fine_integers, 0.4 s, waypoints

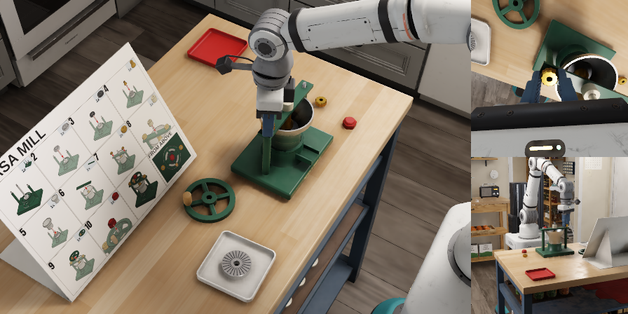R 538 60 175, 1 0 -100, 46 -89 0, 26. Base. Camera 142 834 1116, 33 -55 -77, -86 -52 0
53761,5996,17549,30529,7388,82,2610,0,0,0

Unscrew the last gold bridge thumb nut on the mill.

53791,5993,17536,28502,13208,86,1379,-1,-1,0
